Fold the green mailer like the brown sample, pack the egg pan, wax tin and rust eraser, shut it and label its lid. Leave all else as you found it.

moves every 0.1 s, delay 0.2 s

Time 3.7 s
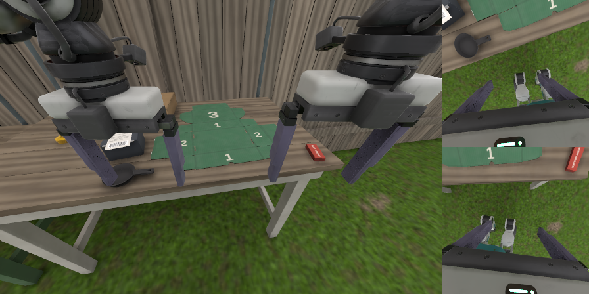C539 R542556296500600500600500499128e611501269 L464561298500600500600500499128e393505276

hold
R500498500 L500498500
R500491500e500491500 L500491500e500491500
R500483500e500482500 L500483500e500482500
R500477500e500477500 L500477500e500478500
R500474500e499477500 L500474500e501477500
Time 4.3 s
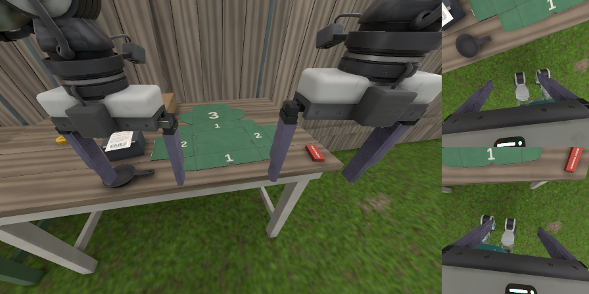C539 R542555296500600500600500499128e611502269 L464561298500600500600500499128e393506276

R500475500e499478500 L500475500e501478500
R500479500e500479500 L500478500e500479500
R500480500e500479500 L500480500e500479500
R500480500e500480500 L500481500e500479500
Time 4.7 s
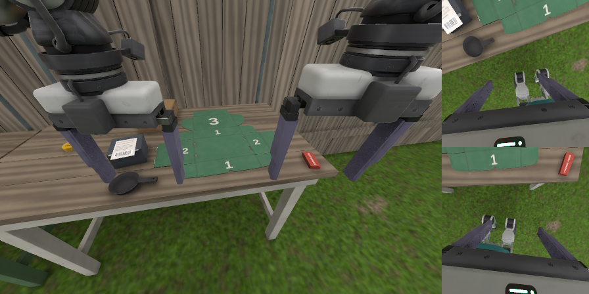C539 R542554296500600500600500499128e610501269 L464559298500600500600500499128e393505276

R500485500e501482501 L500485500e499482500
R500493500e501489501 L500493500e499489501
hold
hold
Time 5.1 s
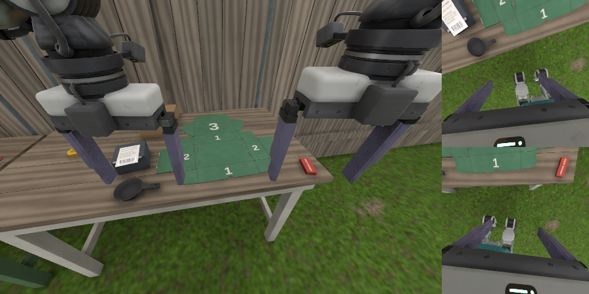C539 R542556296500600500600500499128e611502270 L464561298500600500600500499128e393505276

L500499500
hold
hold
B501500495
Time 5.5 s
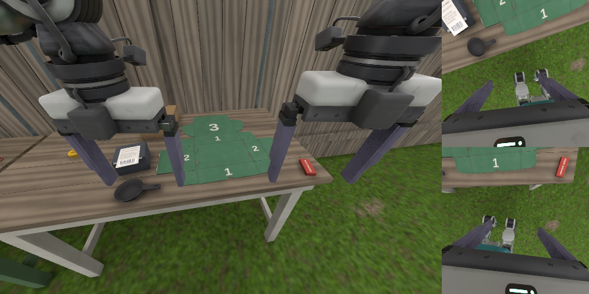C539 R542556296500600500600500499128e611502269 L464561298500600500600500499128e393505276

B504500487
B508500476
B511500466
R501500500 L501500501 B514499456
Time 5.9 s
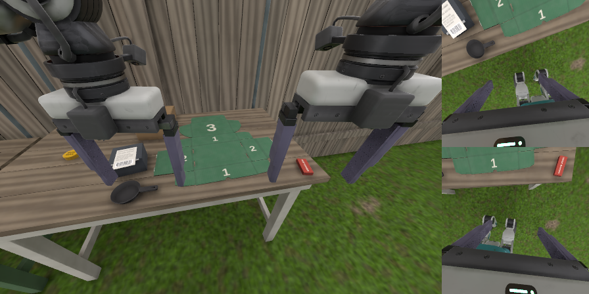C539 R542556296500600500600500499128e611502270 L464561298500600500600500499128e393505276

B516499448
B519499440
B521499434
B523499429
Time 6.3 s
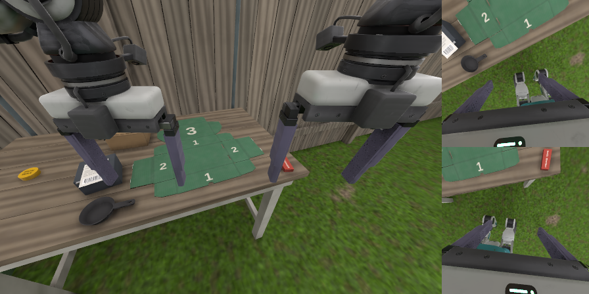C539 R542556296500600500600500499128e609502271 L464561298500600500600500499128e392505272

R501500500 B524498425
L501500500 B524498421
B525498420
B525498420
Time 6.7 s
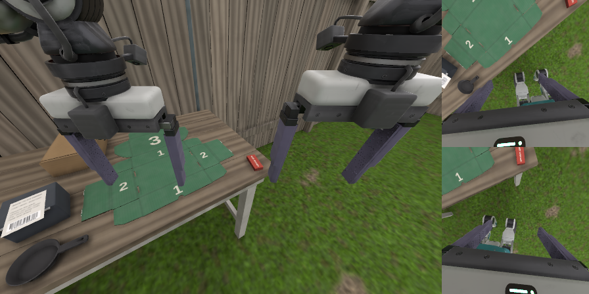C539 R542556296500600500600500499128e609502271 L464561298500600500600500499128e391505271

B524498422
B523498424
B522499429
B521499434
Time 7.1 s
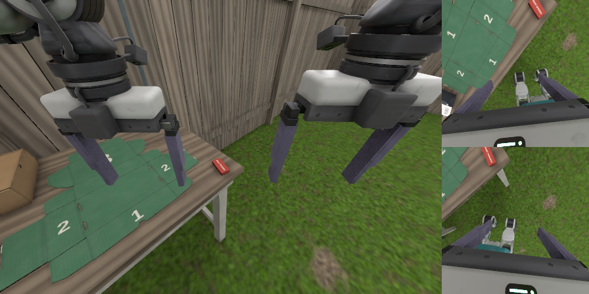C539 R542556296500600500600500499128e609502271 L464561298500600500600500499128e392505272

B519499441
B516499448
R500500500 B513499457
L499500499 B511500466
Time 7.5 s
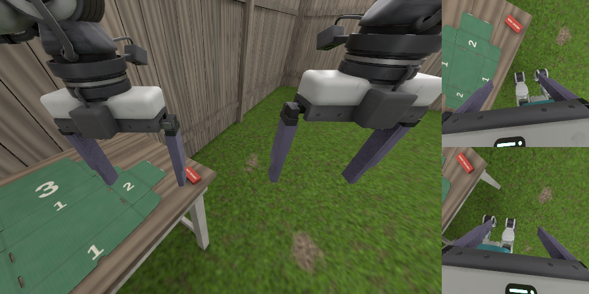C539 R542556296500600500600500499128e611502269 L464561298500600499600500499128e393505276

B508500476
R499500500 L499500500 B504500486
R499500500 B501500497
L499499499 B501500506
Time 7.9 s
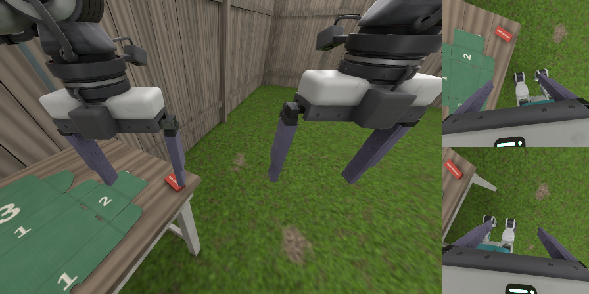C539 R542556296500600500600500499128e611502269 L464561298500600500600500499128e393505276

B502500515
B504500524
B505500533
R499500500 B506500541
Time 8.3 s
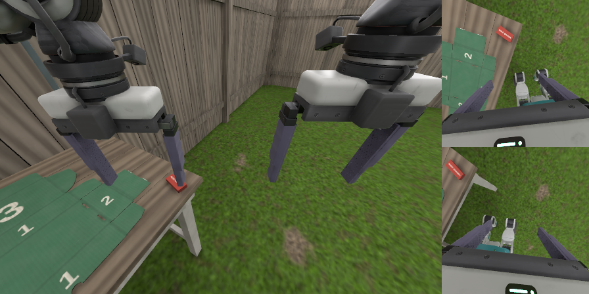C539 R542556296500600500600500499128e611502268 L464561298500600500600500499128e394505277

L499500500 B507501549
B508501556
B509500562
B510500567
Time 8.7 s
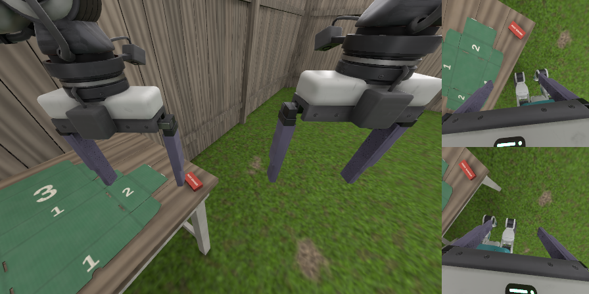C539 R542556296500600500600500499128e612502266 L464561298500600500600500499128e394505278

R500500500 B511501572
L499501500 B511501576
B511501579
B512501581
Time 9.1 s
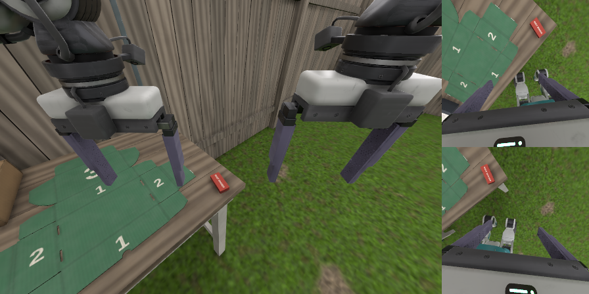C539 R541556296500600500600500499128e610501270 L463561298500600500600500499128e393505276

B512501582
B512501582
B511501581
B511501578
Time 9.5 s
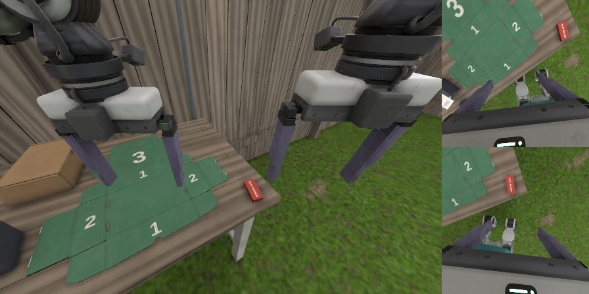C539 R541556296500600500600500499128e610501270 L463561298500600500600500499128e393506276

B511500575
B511500571
B510501567
B509501561
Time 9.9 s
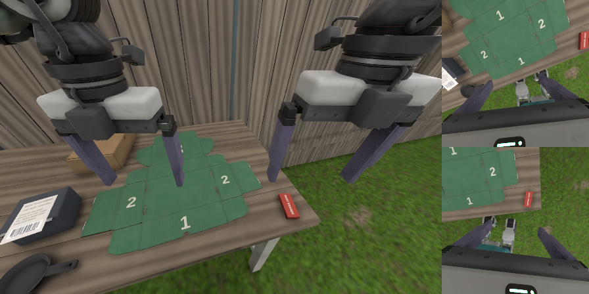C539 R541556296500600500600500499128e612501266 L463561298500600500600500499128e394506278

B507500554
B506500547
B506500539
L501500500 B505500531
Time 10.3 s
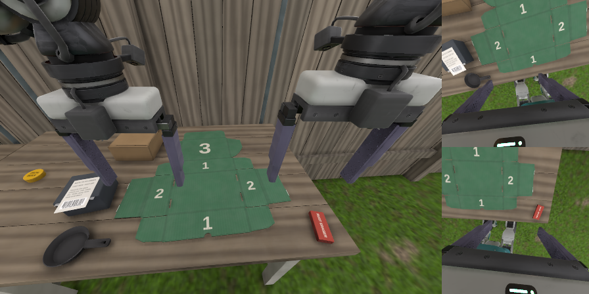C539 R541556296500600500600500499128e610501270 L463561298500600500600500499128e392506276

B503500522
B502500514
R501500499
R501500500
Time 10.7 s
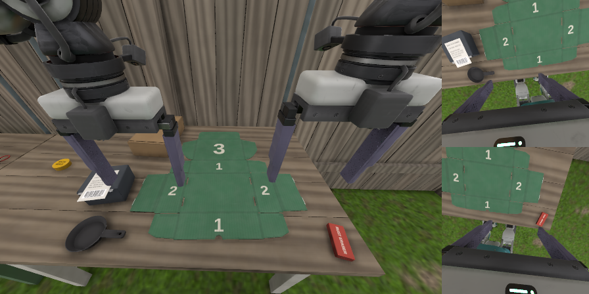C539 R541556296500600500600500499128e611501269 L464561298500600500600500499128e393505276

hold
hold
hold
R505513521500500500460 L509514518499500500492
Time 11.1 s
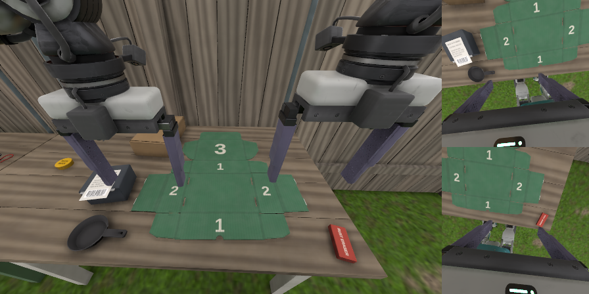C539 R542556296500600500600500499128e611502270 L464561298500600500600500499128e393505276

R509527541500500499460 L518527536497500500500
R511534550499500499460e496517517 L522534545496500500500
R511533549e494515516 L521533545498500500500
R511531548e493515516 L521532543499500500500
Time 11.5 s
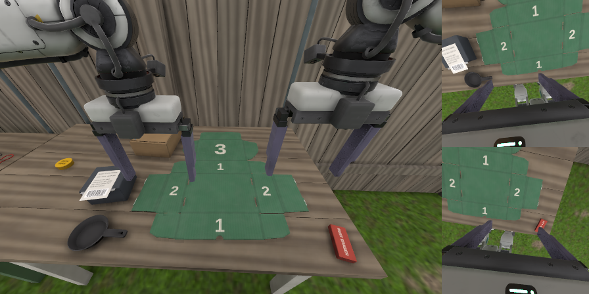C539 R545567313501600498600499499116e609507274 L471572312500600495600500499120e401509284

R511532549502499499460e491516517 L521532543498500500500
R511533550502499499460e488516518 L521533545498500499500
R511532549501500499460 L521533544498500499500
R511531549501500499460 L521534543498500500500
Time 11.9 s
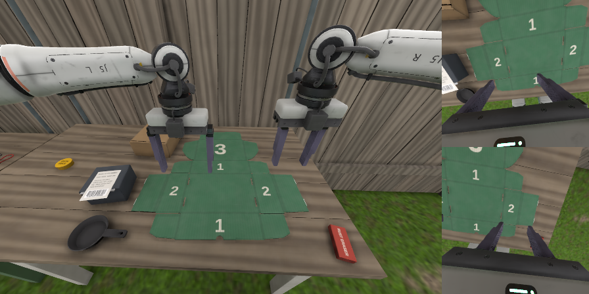C539 R549579331502600499600498500048e605514282 L478585329500600491600500499120e415517295

R511532549501500499472 L520537540498499500500
R510534549 L514544529499499500500
R509536545 L508547517499500499500
R506543533502499499500 L503532508
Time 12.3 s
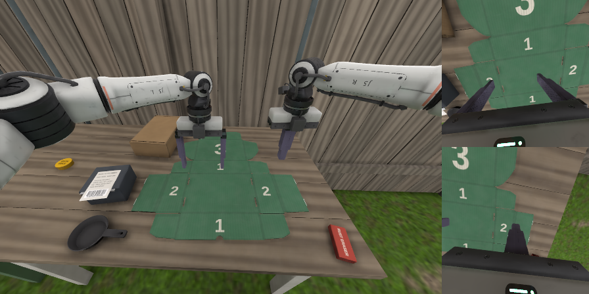C539 R554593352503600498600497499000e595523291 L486601345499599486600501500120e432529302

R504547520 L501511503
R502532509 L501500501501500500500
L500499500
hold
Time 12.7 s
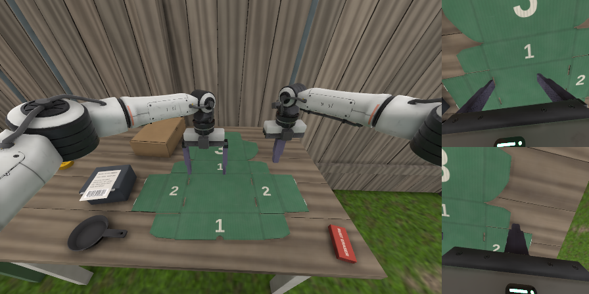C539 R556610362503600499600497500000e589533296 L487610347500599486600500500120e435534303

hold
R500500500
hold
hold
R499511501 L500515501
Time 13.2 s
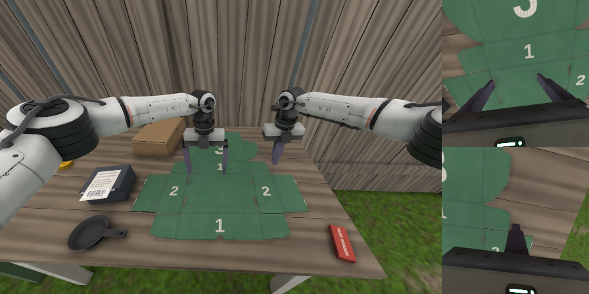C539 R556610362503600500600497500000e589533296 L487610347500599486600500500120e435534303

R499522502 L500529501
R499524502 L500531501
R498517500 L499523501
R495509500 L500514500
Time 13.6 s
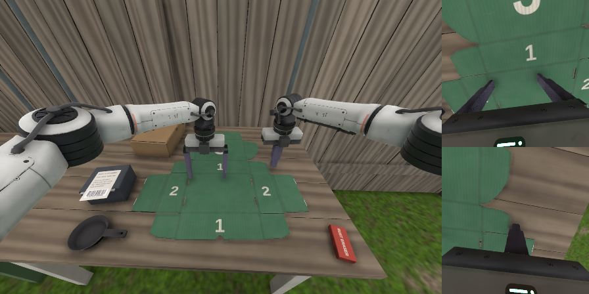C539 R556617362503600500600497500000e588537297 L487618347500599486600500500120e436539303

R492505501
R491503502
R491501501e494496502
R491501501 Le502504500
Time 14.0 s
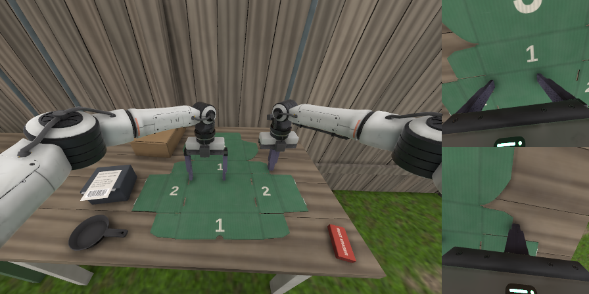C539 R554620363504600500600496500000e586538298 L487619348500599487600500500120e436539304

R491499501
R491497501500499503500
R491494501500499504500
R490492501499499506500
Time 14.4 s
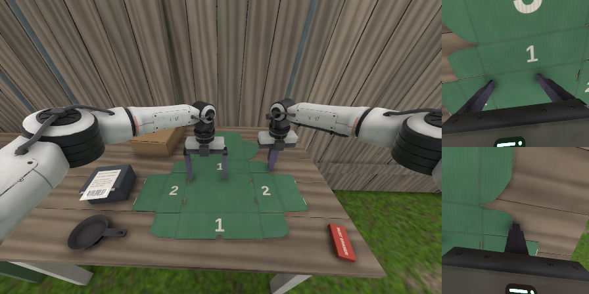C539 R554618363504600500600496500000e586536298 L487618348500599487600500500120e436538304

R489491502499499507500
R488490501500500510500
R487490501500500513500
R487490500500499516500
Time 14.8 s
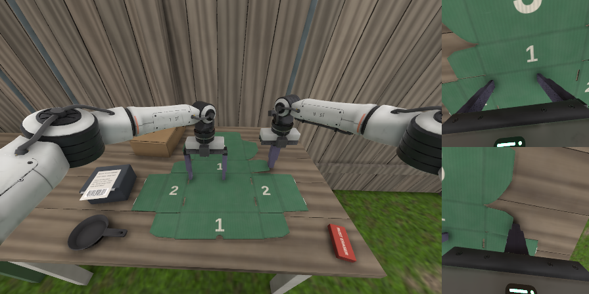C539 R553615363497600500600503499000e589535297 L487618348500599487600500500120e436538304

R485491500500499518500
R484491500499502519500
R482492500498505520500
R480494501496507522500
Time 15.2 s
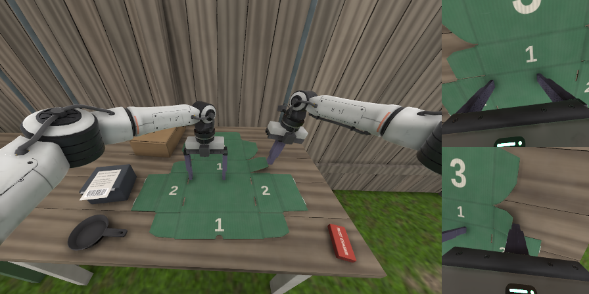C539 R550609363475597501597525498000e596537294 L487618348500599487600500500120e436538304

R479496501495508522500
R478498501495508519500
R476500501496506515500
R470504501498502504500
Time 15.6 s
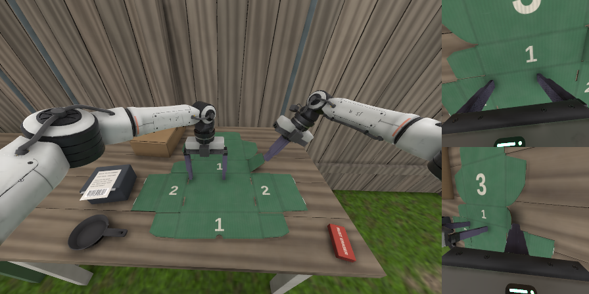C539 R545604363448585501585552486000e601542292 L487618349500599488600500500120e436538304

R465509502500498494500
R465508502502496490500
R471508502503496490500
R476513501502496491500
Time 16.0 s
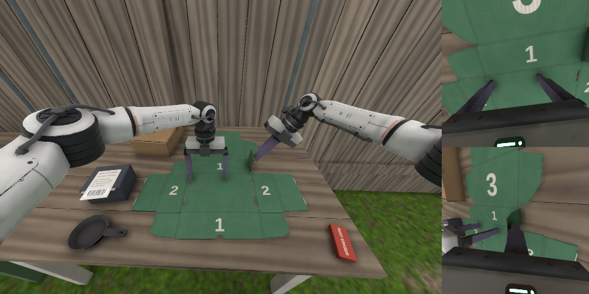C539 R532605363450587500586549487000e596542295 L487618348500599487600500500120e436538304

R479516501502496491500
R483518502502496492500e478497509
R486518502501497493500
R493512502500498496500
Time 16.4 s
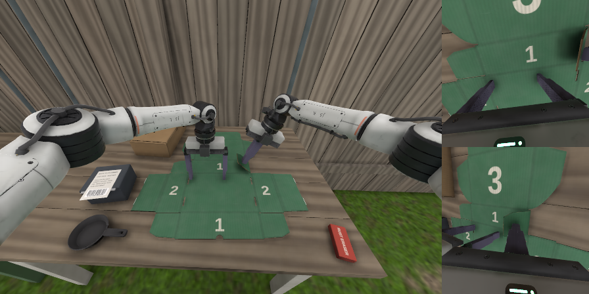C539 R522613363464593500593536495000e586541299 L487619348500599487600500500120e436539304

hold
hold
R500502501
hold
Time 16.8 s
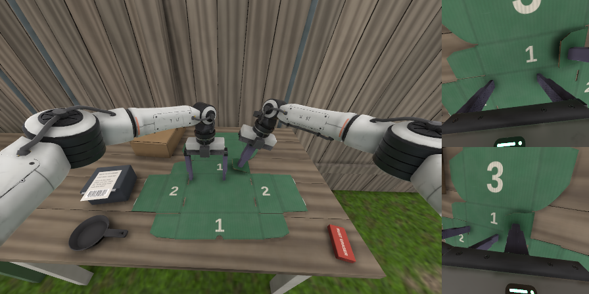C539 R521615363466594500594534496000e582542300 L487619348500599487600500500120e436538304

hold
hold
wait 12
R500503503
hold
